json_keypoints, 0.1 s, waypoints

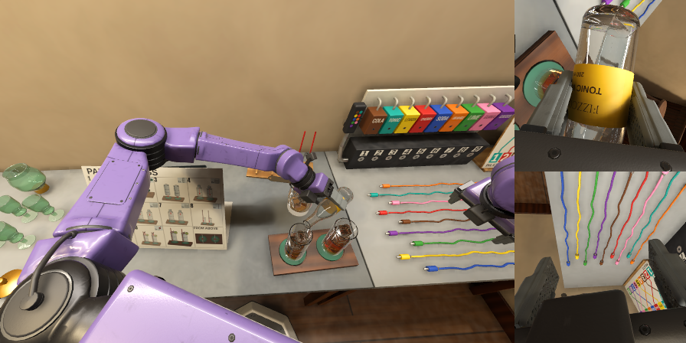R 488 -377 1115, 33 -38 -86, 76 65 0, 94. L 483 -86 1009, 1 -78 -63, -23 -62 75, 53. Base. Head 20 51. Camera 122 26 1536, 59 22 -78, 34 -94 0
{"right": {"points": [449.3, -331.2, 1218.6, 444.7, -413.9, 1114.7, 531.8, -340.3, 1114.9]}, "left": {"points": [481.4, 7.3, 1084.1, 474.6, -108.3, 1035.9, 491.3, -63.6, 981.2]}, "base": [0.0, 0.0, 0.000], "head": [0.348, 0.889]}

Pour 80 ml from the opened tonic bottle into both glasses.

{"right": {"points": [449.9, -332.0, 1219.6, 444.3, -413.7, 1115.0, 531.5, -340.4, 1115.1]}, "left": {"points": [472.9, 12.1, 1087.9, 472.3, -103.9, 1044.1, 492.1, -68.7, 995.8]}, "base": [0.1, 0.0, 0.000], "head": [0.330, 0.888]}
